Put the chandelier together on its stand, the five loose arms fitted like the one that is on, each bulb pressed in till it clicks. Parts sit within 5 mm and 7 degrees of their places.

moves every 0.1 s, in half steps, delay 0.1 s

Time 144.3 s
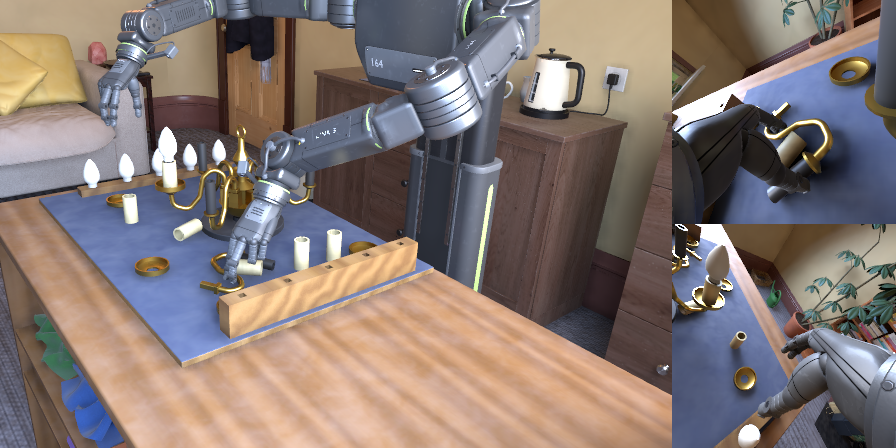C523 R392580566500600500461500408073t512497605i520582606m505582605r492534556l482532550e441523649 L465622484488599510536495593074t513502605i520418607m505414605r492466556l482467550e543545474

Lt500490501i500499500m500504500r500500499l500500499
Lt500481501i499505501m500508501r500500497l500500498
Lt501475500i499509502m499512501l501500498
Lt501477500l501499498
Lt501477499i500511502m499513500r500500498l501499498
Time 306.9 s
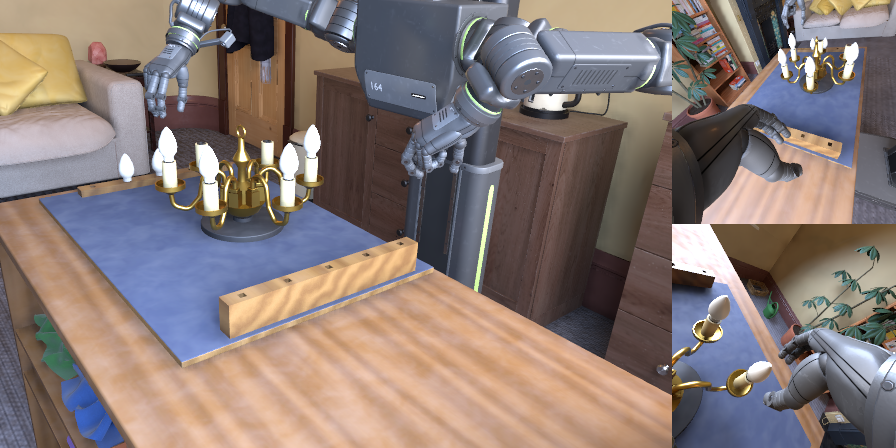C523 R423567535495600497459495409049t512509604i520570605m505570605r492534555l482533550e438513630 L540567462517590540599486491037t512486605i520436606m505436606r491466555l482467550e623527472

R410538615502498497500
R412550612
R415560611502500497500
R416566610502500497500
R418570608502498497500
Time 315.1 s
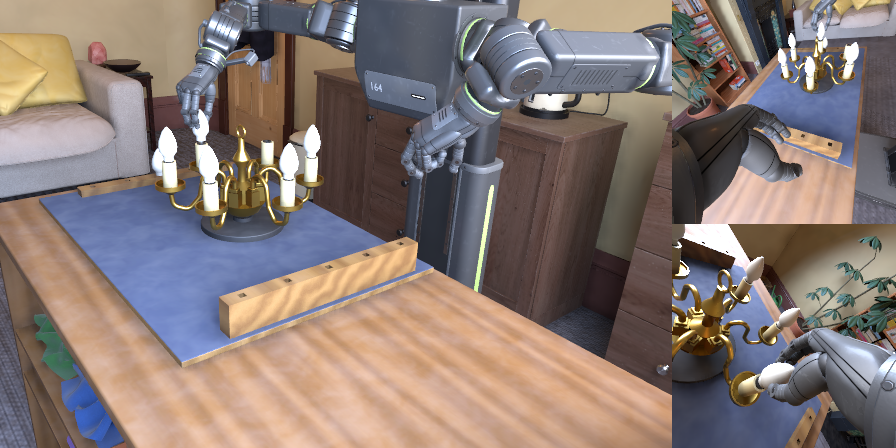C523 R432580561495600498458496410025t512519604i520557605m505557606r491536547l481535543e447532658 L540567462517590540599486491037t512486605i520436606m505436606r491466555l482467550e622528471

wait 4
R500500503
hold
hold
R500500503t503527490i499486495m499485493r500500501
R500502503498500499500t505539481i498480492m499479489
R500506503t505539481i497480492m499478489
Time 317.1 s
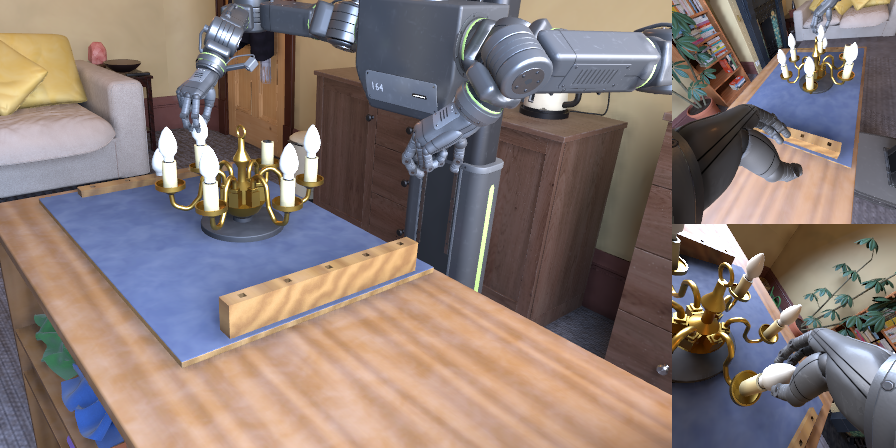C523 R432582561495600496457494410022t508521604i521554604m504557605r491536547l481535543e447532659 L540567462517590540599486491037t512486605i520436606m505436606r491466555l482467550e622527471

hold
R502516501
R502508501t507532487i497486495m500483493
R502500501t502512498i499495499m500494499
R502494501t500499500i500501500m500501500
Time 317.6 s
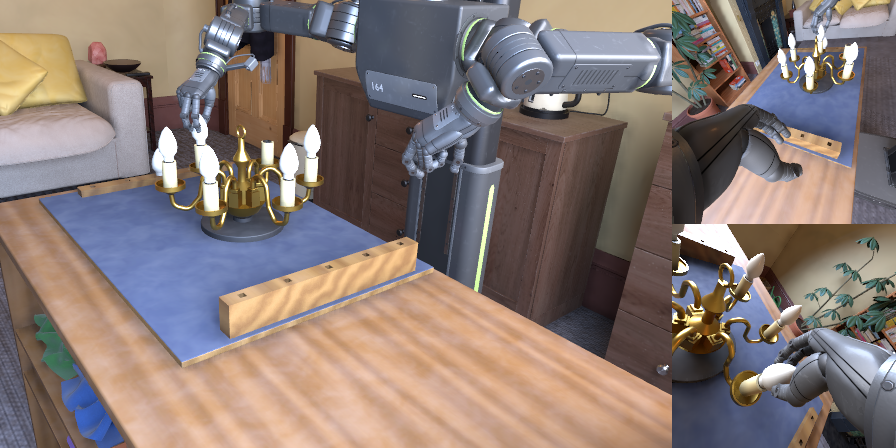C523 R432582561495600496457495410022t508521603i521554604m504557605r491536547l481535543e447532658 L540567462517590540599486491037t512486605i520436606m505436606r491466555l482467550e622527471

Rt500499500i500501500
Rt500499500i500502500m500502500
Rt500498500i500502500m500503500
Rt501494500i500505500m500506500r500499501l500500501
R502498501t503490500i499512500m501510500l501498502
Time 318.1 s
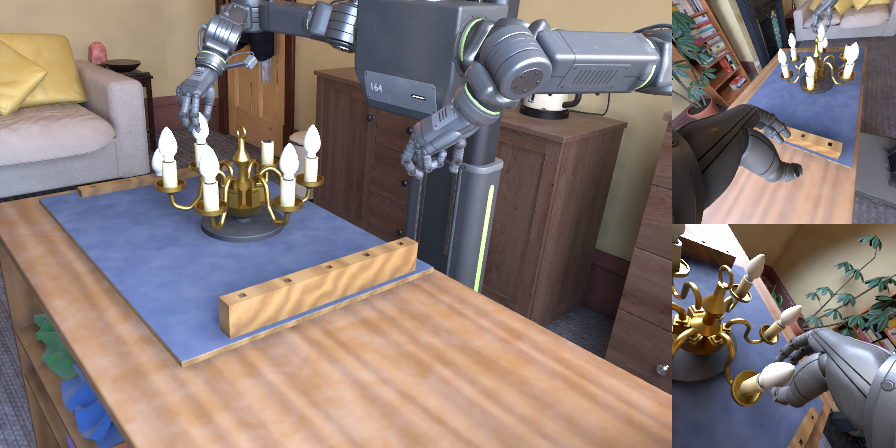C523 R432581561496600497458496410029t508517604i522558605m504559605r491536547l481535543e447532658 L540567462517590540599486491037t512486605i520436606m505436606r491466555l482467550e622528471

Rt504493500i498512500m501507500r500498505l500499503
Rt503497500i498506500m501504500r500499504l501498504
Rl501500505
Rr500500502
Rt501501500
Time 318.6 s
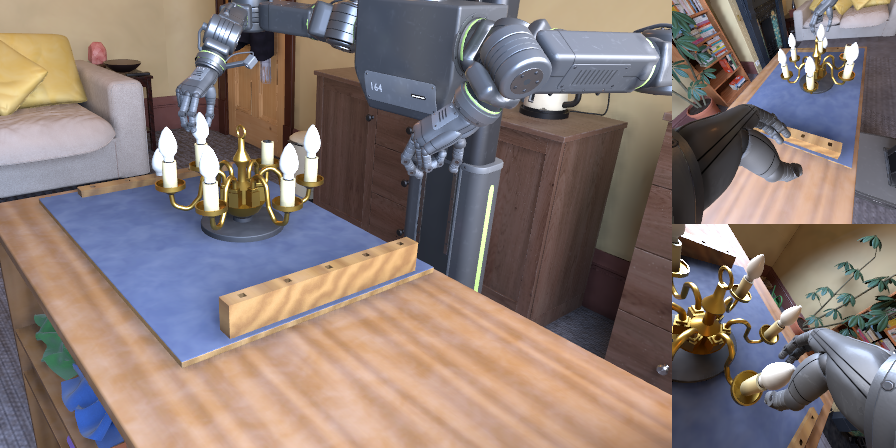C523 R432581561496600497458496410046t511510604i520569605m505568605r491534552l482533548e447532658 L540567462517590540599486491037t512486605i520436606m505436606r491466555l482467550e622528471

R502496501r500500502l500500501
R503480502
R502458504t501498500i500501500m500502500r500500502l500500501
R499434512500498500500
R488426521500492500500
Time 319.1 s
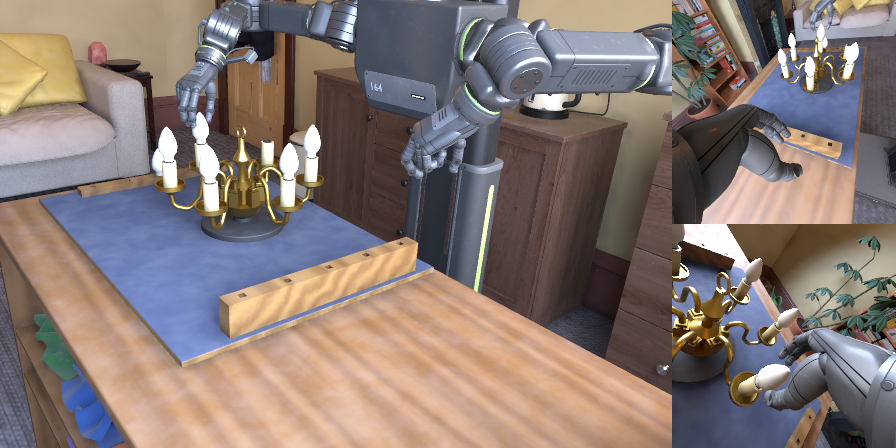C523 R432578561496600497458496410046t513510604i520569605m505569605r491534555l482533550e448532659 L540567462517590540599486491037t512486605i520436606m505436606r491466555l482467550e622528471

R467458542501482498500
R445504564501472498500
R430542580502466497500
R422560586501462498500
R418566588503462500500
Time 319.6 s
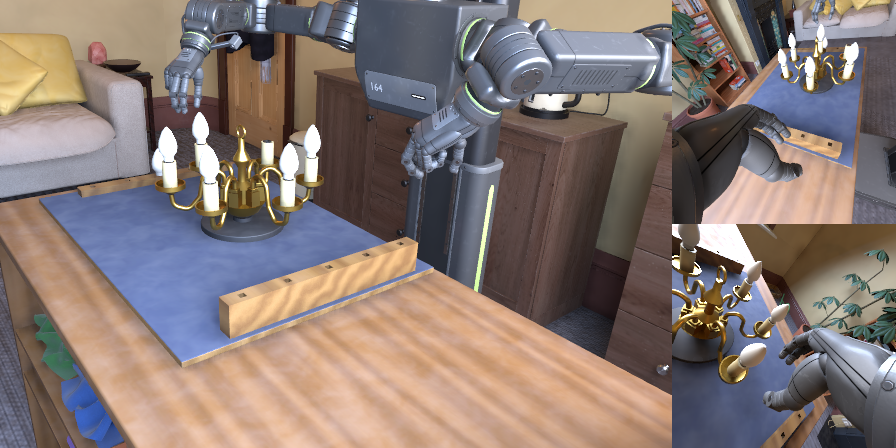C523 R424575571498600498472497404048t513509604i520570605m505570605r491534555l482533550e452534665 L540567462517590540599486491037t512486605i520436606m505436606r491466555l482467550e622528471

R418568588503460500500
R418568588503460500500
R420568589501460498500
R425570583500462500500
R432570574502466501500
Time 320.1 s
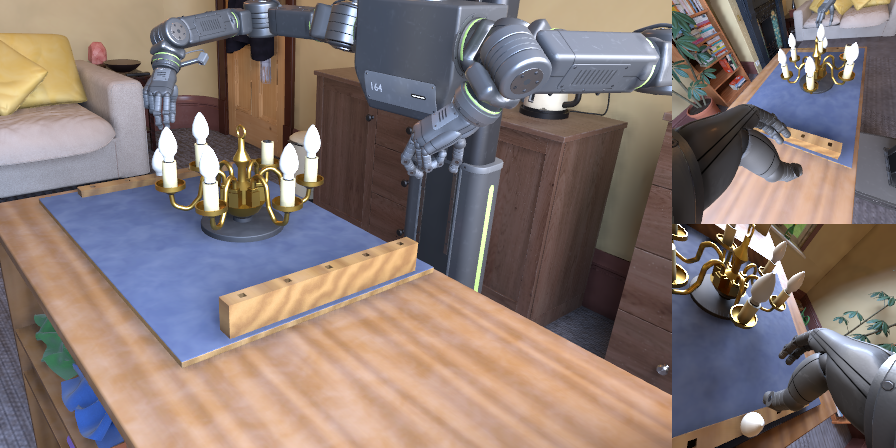C523 R409587586500600499495499400048t513509604i520570605m505570605r491534555l482533550e454536667 L540567462517590540599486491037t512486605i520436606m505436606r491466555l482467550e622528471

R451566553502476501500
R471558533502486501500
R486538517
R497520508
hold
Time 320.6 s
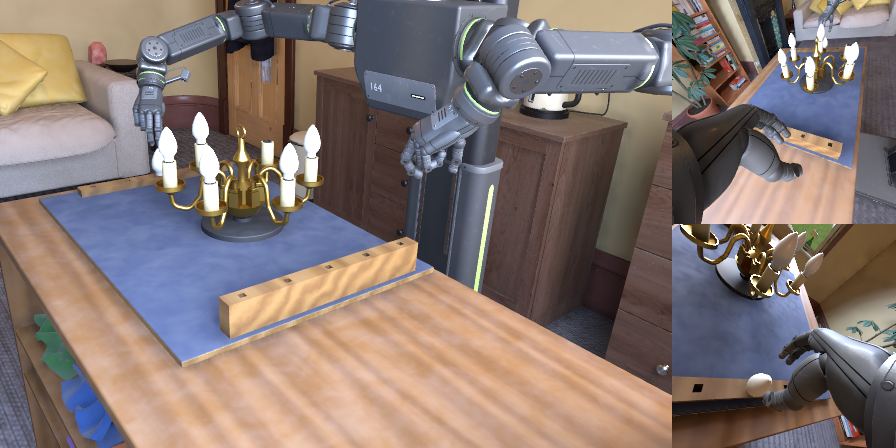C523 R399600597501600499511499401048t513509604i520570605m505570605r491534555l482533550e450536662 L539567462517590540599486491037t512486605i520436606m505436606r491466555l482467550e622528471

hold
hold
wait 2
R502514501
R502532501
R502548501
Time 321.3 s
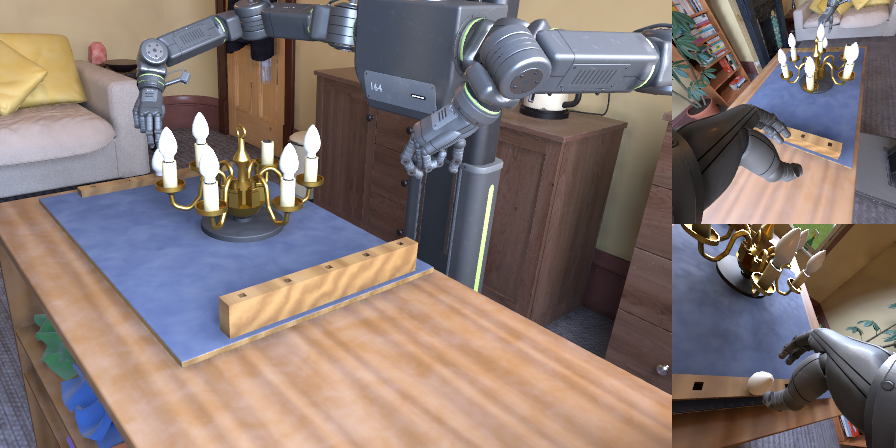C523 R399602597500600499511499401048t513509604i520570605m505570605r491534555l482533550e450536662 L540567462517590540599486491037t512486605i520436606m505436606r491466555l482467550e622528471

R502554501
R502550501
R502540501t500504500i500497500m500497500
R502528501t500506500i500495500m500495500
R502518501i500495500
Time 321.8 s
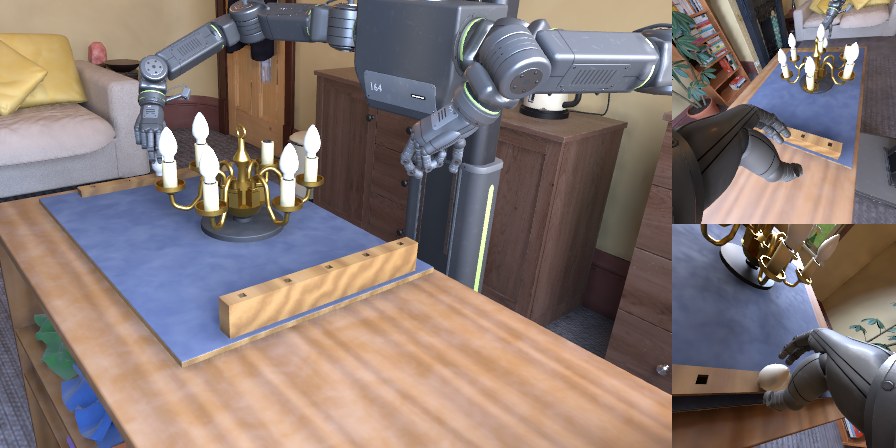C523 R399611597501600500511499401045t513510604i520568605m505568605r491534555l482533550e448537659 L539567462517590540599486491037t512486605i520436606m505436606r491466555l482467550e622528471

Rt500504500i500495500m500495500
Rt500504500i500495500m500495500
Rm500495500
Rt500503500i500496500m500495500
R502498501500498500500t499503500i500496500m500496500
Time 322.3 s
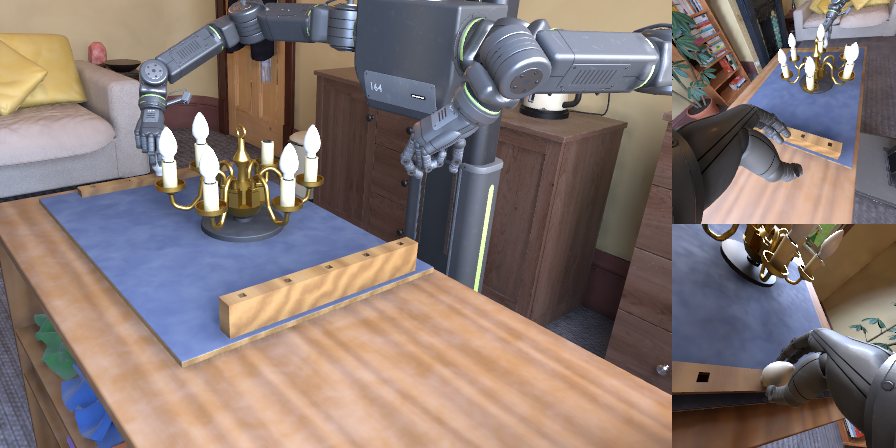C523 R399613597500600500512500401031t513517604i520561605m505560605r491534555l482533550e447537658 L539567462517590540599486491037t512486605i520436606m505436606r491466555l482467550e622528471

Rm500495500
Rt500499500i500501500m501500500
Rt501506499i500498500m500498499l500500499
Rt501513498i499495499m500495498r500500498l500500498
R502498501t501517496i499492498m500492497l501500498
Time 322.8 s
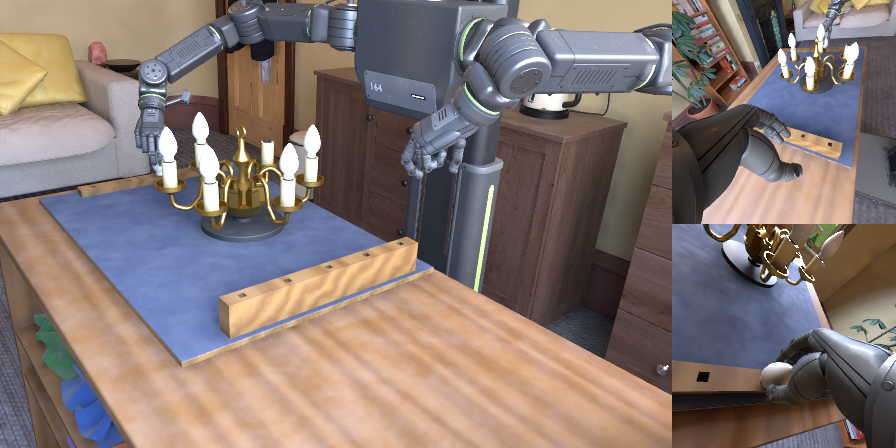C523 R399613597500600500512499401027t513519604i520559605m505558605r491534555l482533550e447537658 L539567462517590540599486491037t512486605i520436606m505436606r491466555l482467550e622528471

R502490501i499492498m500492497r500500498l501500498
R502480501t501516496i499490498m500490497r500500498l501500498
R503470500i499491498r500500498
R503466500r500500498l500500498
R502474501r500500498l500500498
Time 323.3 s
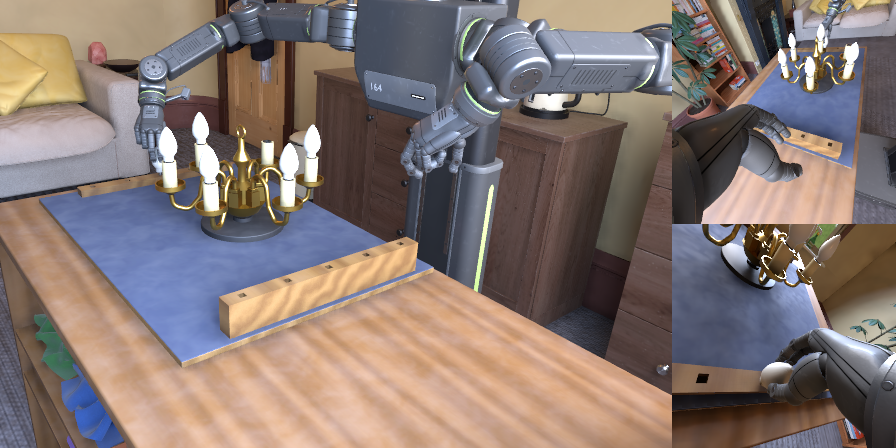C523 R399610597500600500512500401025t513520604i520557605m505557605r492534552l482533547e448537659 L539567462517590540599486491037t512486605i520436606m505436606r491466555l482467550e622528471

hold
R502492501r500500498l500501498
hold
hold
Rr500501499l500501499
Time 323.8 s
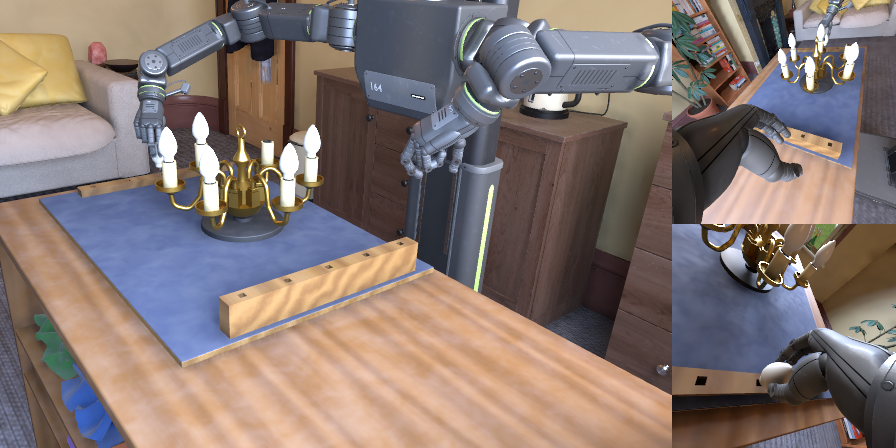C523 R399608597501600500512500401025t513520604i520557605m505557605r492534549l482534544e449537660 L539567462517590540599486491037t512486605i520436606m505436606r491466555l482467550e622528471

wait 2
R523488493500492500500
R549474483500484500500r500501499l500500499
R580456469499472502500
R605442460499464502500
R620436454499458502500
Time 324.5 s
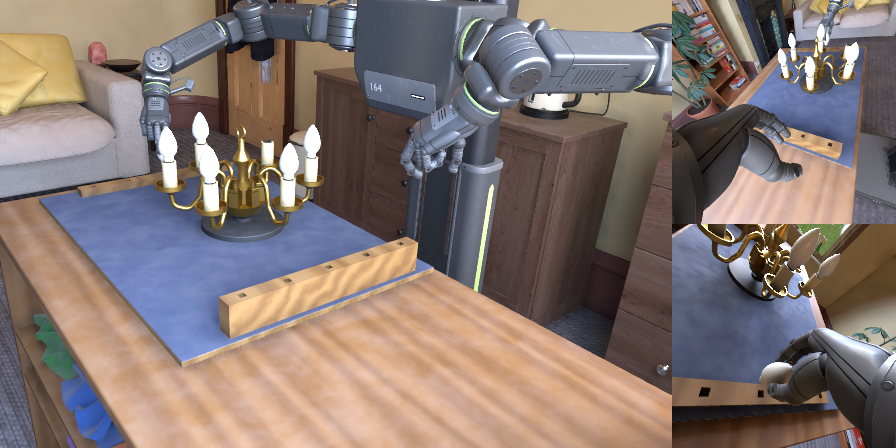C523 R405605594500600500519500402025t513520604i520557605m505557605r492535547l482535543e450537662 L539567462517590540599486491037t512486605i520436606m505436606r491466555l482467550e622528471

R627432452499456502500
R628430450499456502500
R629430452500456500500
R631430450500454500500
R632430451500454500500
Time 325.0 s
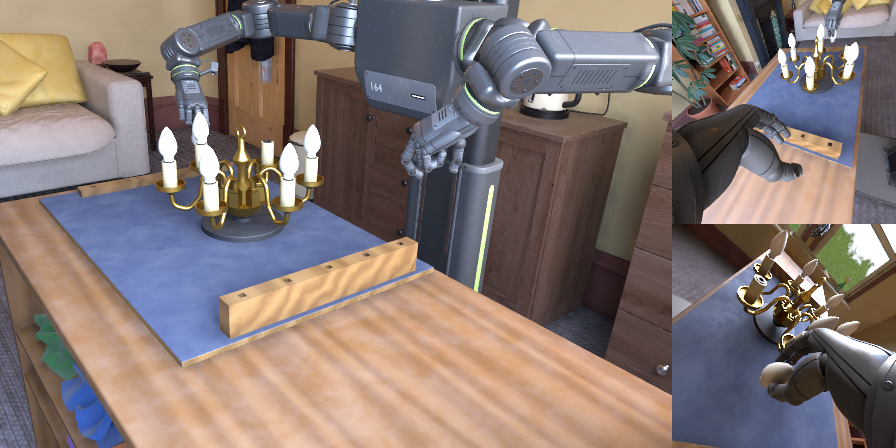C523 R429592585498600499546500411025t513520604i520557605m505557605r492536547l481535542e454536667 L540567462517590540599486491037t512486605i520436606m505436606r491466555l482467550e622528471

R632430451500454500500
R632432451500454500500
R629436452500454500500e463472456 Le499500502
R623446454500456500500e460466448
R594476464500466500500
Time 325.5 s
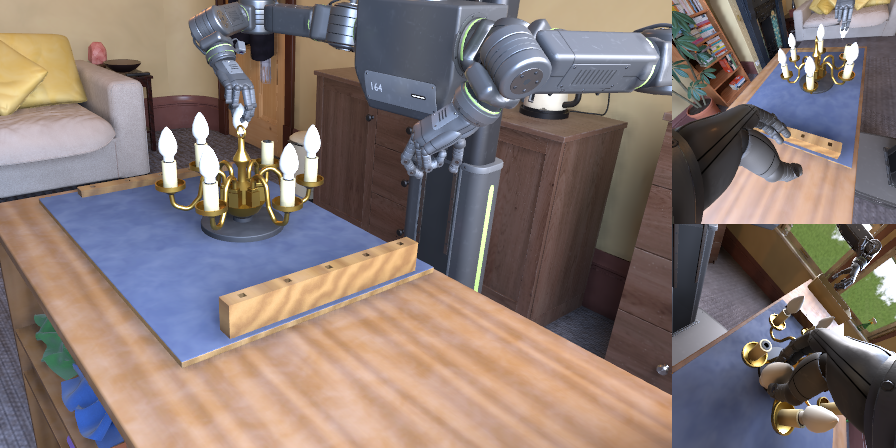C523 R454578575497600499571501430025t513520604i520557605m505557605r492536547l481535542e450534662 L540567462517590540599486491037t512486605i520436606m505436606r491466555l482467550e622528471

R564506477500478500500
R536518490
R518514496498494499500
hold
hold
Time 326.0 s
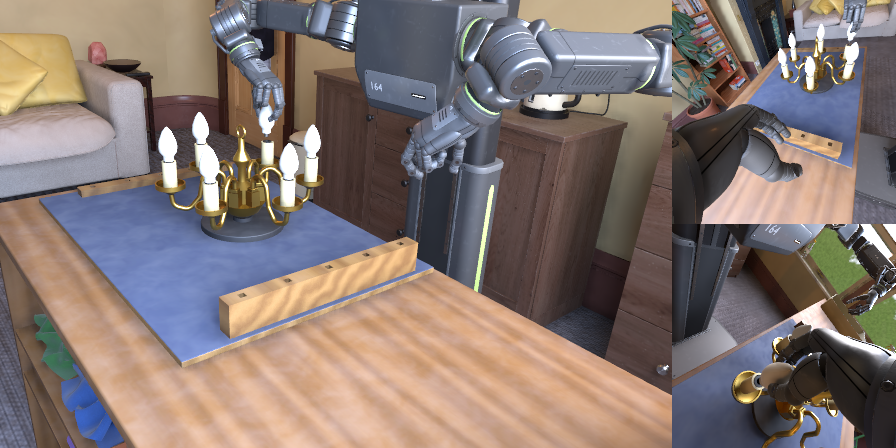C523 R467577570497600498581501442025t513520604i520557605m505557605r492536547l481535542e446530656 L540567462517590540599486491037t512486605i520436606m505436606r491466555l482467550e622528471

R502500501
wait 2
R502502501
R500506500
R500510500
R500512500
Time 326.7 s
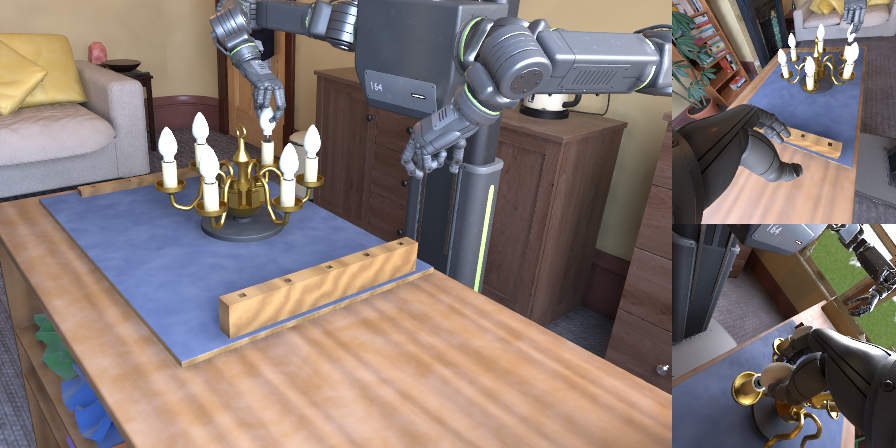C523 R467578570498600498582501442025t513520604i520557605m505557605r492536547l481535542e446530656 L540567462517590540599486491037t512486605i520436606m505436606r491466555l482467550e622528471

R502514501
R502514501
hold
hold
hold
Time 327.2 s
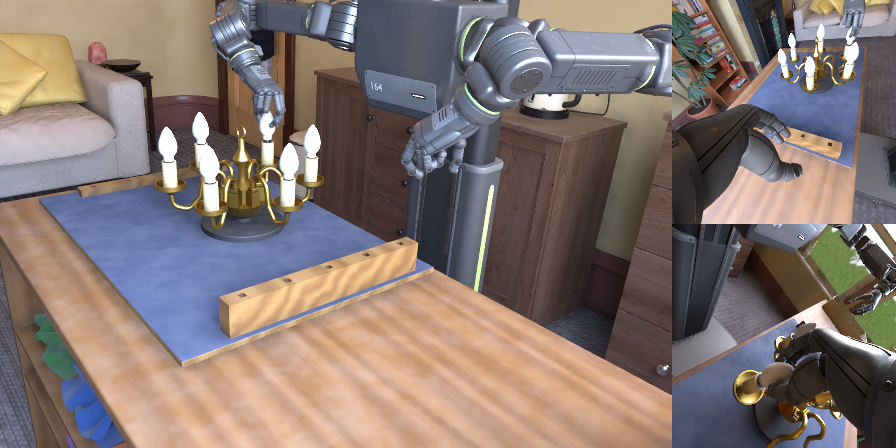C523 R467580569498600498582501442025t513520604i520557605m505557605r492536547l481535542e445531655 L540567462517590540599486491037t512486605i520436606m505436606r491466555l482467550e622528471

hold
R500502503t502521494i498490497m499488495
R500504503t504533486i498483494m499482491l501500501
R500506503t505539481i497480492m499479489
R500510503t505539480i497479492m499478489
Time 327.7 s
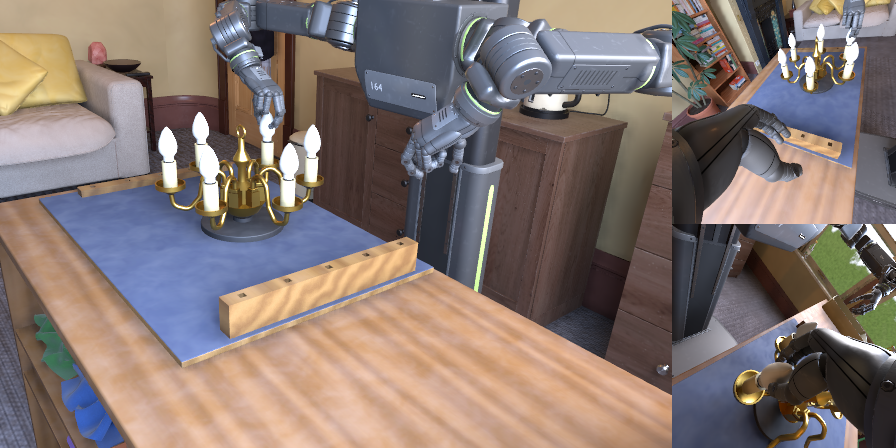C523 R467581570498600498582501442023t513521604i520557605m505557605r492536547l482535543e445531655 L540567462517590540599486491037t512486605i520436606m505436606r491466555l482467550e622528471

R500514503t505539480i497479492
R500520503
R501524506m494477489l500500499
R499528504t507541479m494478490
R497528500
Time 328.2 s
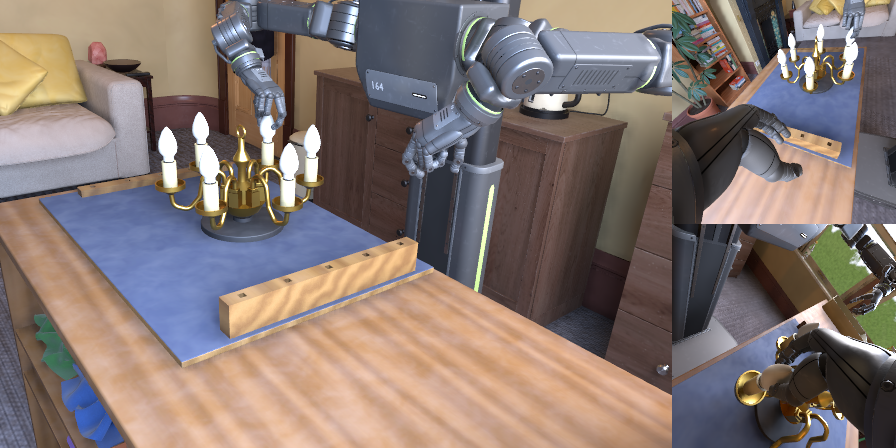C523 R468582570498600497582500442023t510520604i519554604m506557605r492536547l482535543e445531656 L540567462517590540599486491037t512486605i520436606m505436606r491466555l482467550e622528471

R496528499
hold
hold
hold
R497514498
R497506498t504532487i498484495m505486494
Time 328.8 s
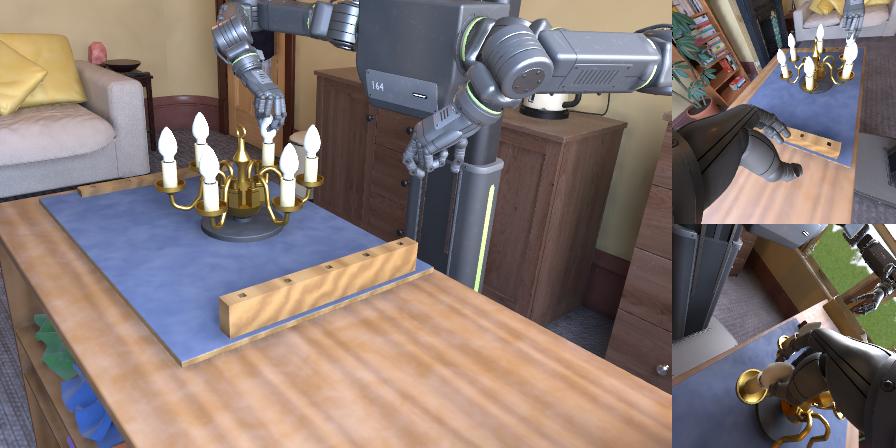C523 R467583570497600497582501442021t512521604i520556605m499553604r492536547l482535542e445532656 L540567462517590540599486491037t512486605i520436606m505436606r491466555l482467550e622528471

R497500498t501511497i499494499m502495498
R497494498t500499500i499500500m500500499
Rt499498500i499501500m499501499
R500496500t500498500i499501500m499502500
R502498501t500498500i500502500m499503500
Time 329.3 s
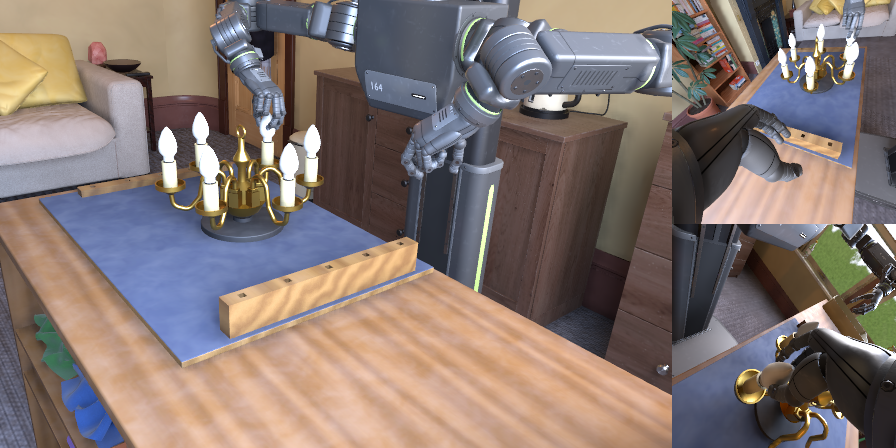C523 R467582570498600498582501442025t512519604i520558605m499554604r492536547l482535542e445531655 L540567462517590540599486491037t512486605i520436606m505436606r491466555l482467550e622528471

Rt500495500i500505500m500507501r500500501l500499502
Rt501491500i500512500m502512501r500499503l500498504
Rt501493500i500509500m504510501r500497504l500499503
Rt501496500i499504500m505506500r500499505l501499505
hold
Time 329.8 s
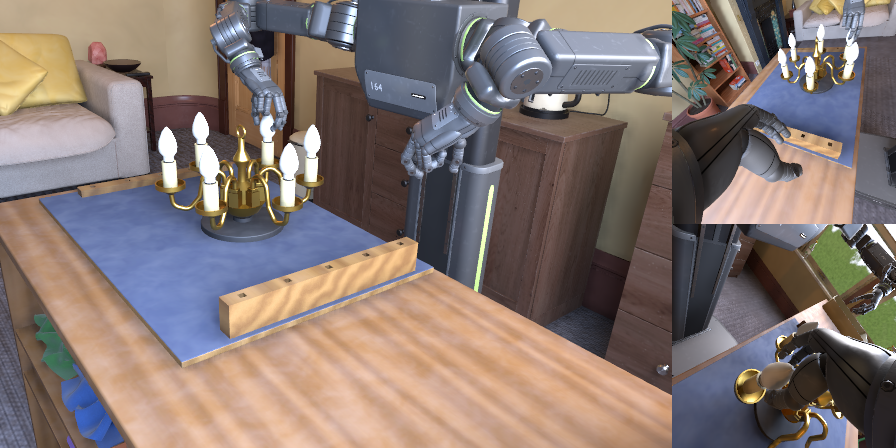C523 R467581570497600498582501442044t512511604i520569605m500565605r492534550l482533546e445531655 L540567462517590540599486491037t512486605i520436606m505436606r491466555l482467550e622528471

Rt500500501i500499500m503501500r500501503
Rr500500502
R502496501t500501500l500500501
R502478501r500500501
R500456503t500497500i500503500m500504500
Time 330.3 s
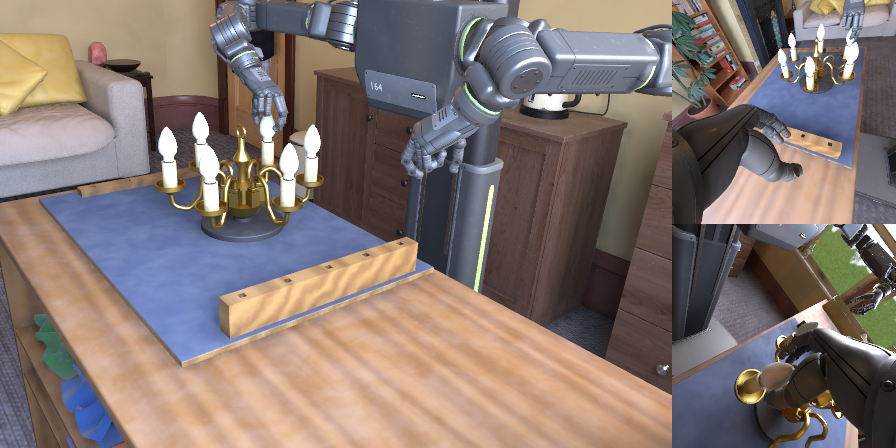C523 R467581570498600498582501442045t512510605i520568605m505568605r492534555l482533549e445531655 L540567462517590540599486491037t512486605i520436606m505436606r491466555l482467550e622528471

R495430506500506500500t500492500i500507500m500508500
R485418513500512500500t500493500
R463436522501526498500
R442464528501536498500
R428490533500546497500
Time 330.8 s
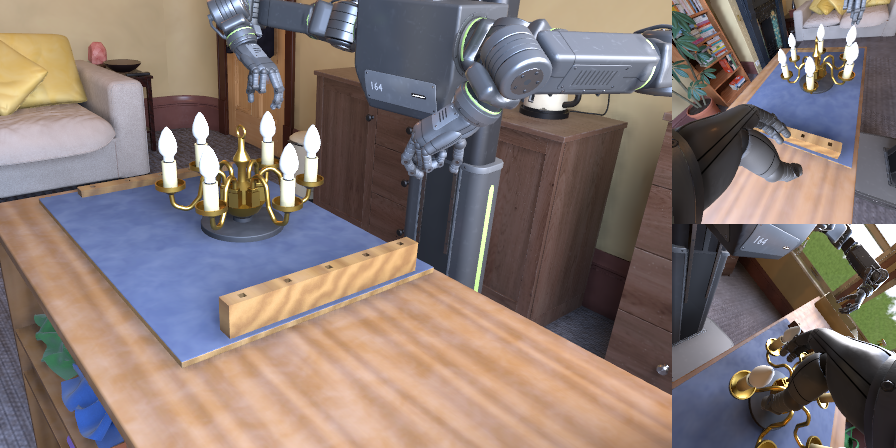C523 R465570571497600498578501438059t512504604i520575605m505575605r492534555l482533550e447530658 L540567462517590540599486491037t512486605i520436606m505436606r491466555l482467550e622528471

R422504535500548497500
R419512535501550498500
R419514535501550498500
R419518535500552500500
R419520535500552500500
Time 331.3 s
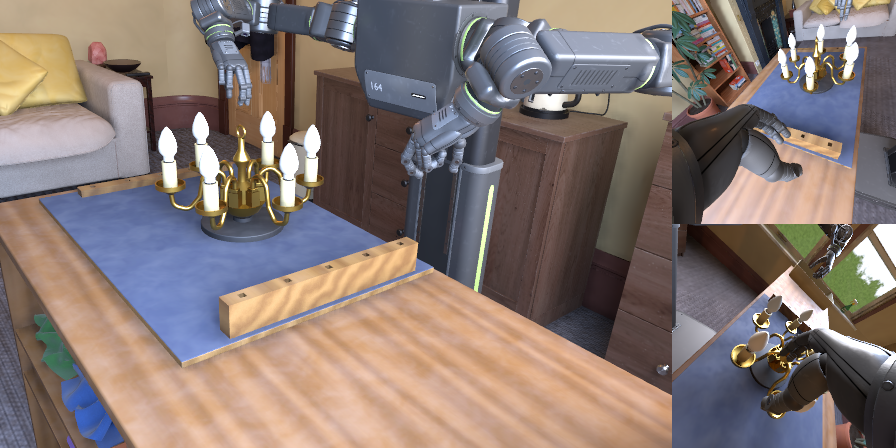C523 R449570577499600499554500416060t512503604i520575605m505576605r492534555l482533550e454534667 L540567462517590540599486491037t512486605i520436606m505436606r491466555l482467550e622528471

R420522537500550500500e530520523
R420524537500550500500
R420526537500550500500
R420528537503550500500
R422528535503550500500
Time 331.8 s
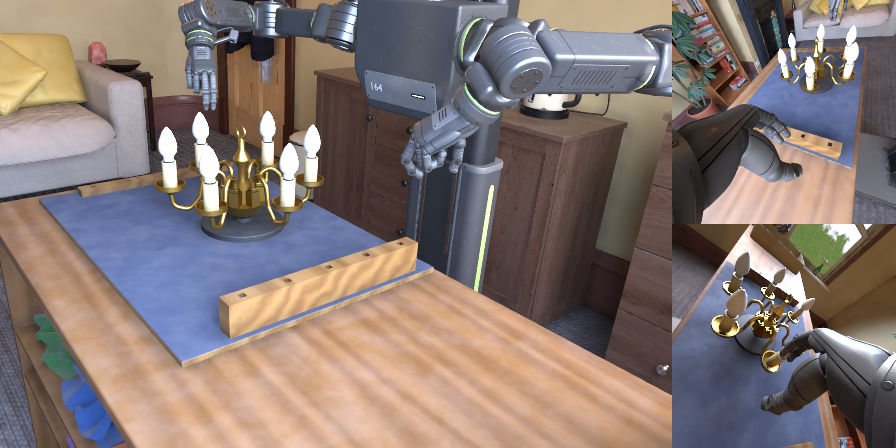C523 R431575585500600499519499402060t512503604i520575605m505576605r492534555l482533550e460538672 L540567462517590540599486491037t512486605i520436606m505436606r491466555l482467550e622528471

R428528533502546501500
R439524529500540500500
R454518523500530500500
R472512513
R487506507502510501500
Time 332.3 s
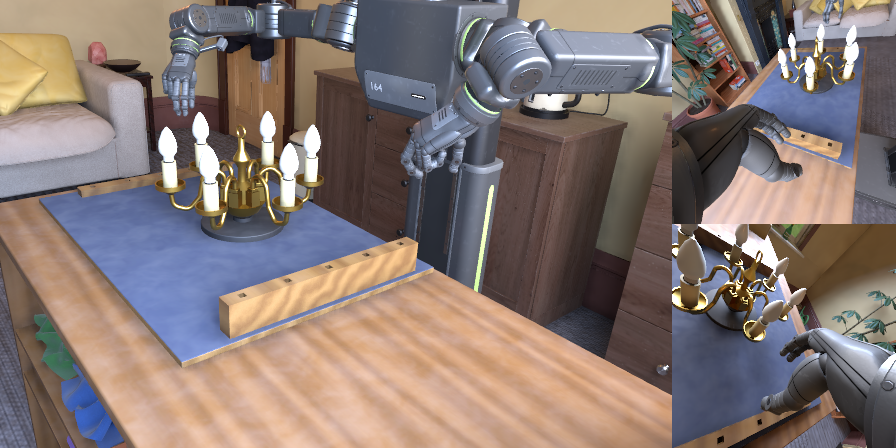C523 R419580590501600500491500400060t512503604i520575605m505576605r492534555l482533550e462538673 L539567462517590540599486491037t512486605i520436606m505436606r491466555l482467550e622528471

hold
hold
R502498501499500502500
hold
hold
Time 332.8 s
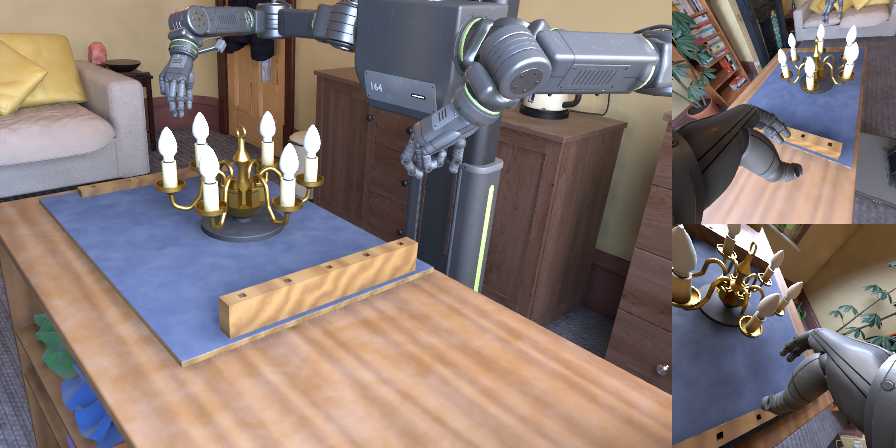C523 R417580591500600500488500401060t512503604i520575605m505576605r492534555l482533550e462538673 L540567462517590540599486491037t512486605i520436606m505436606r491466555l482467550e622528471

hold
hold
hold
hold
hold
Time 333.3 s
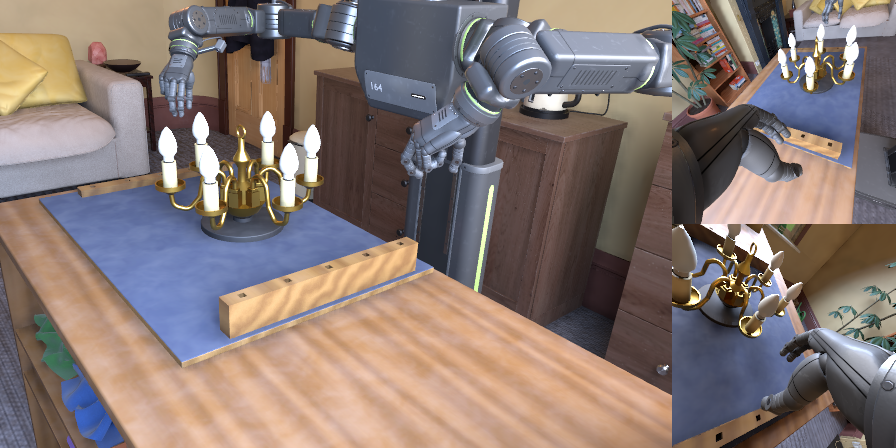C523 R417580591500600500488500401060t512503604i520575605m505576605r492534555l482533550e462538673 L540567462517590540599486491037t512486605i520436606m505436606r491466555l482467550e622528471

hold
hold
hold
hold
hold
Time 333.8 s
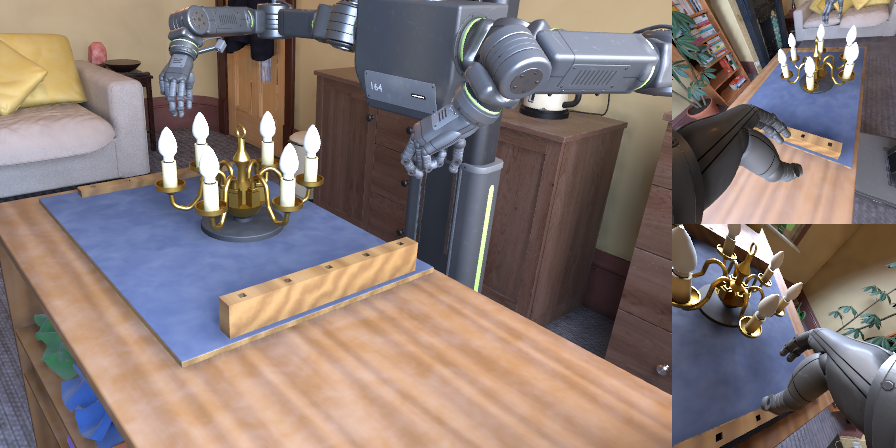C523 R417580591500600500488500401060t512503604i520575605m505576605r492534555l482533550e462538673 L540567462517590540599486491037t512486605i520436606m505436606r491466555l482467550e622528471

done
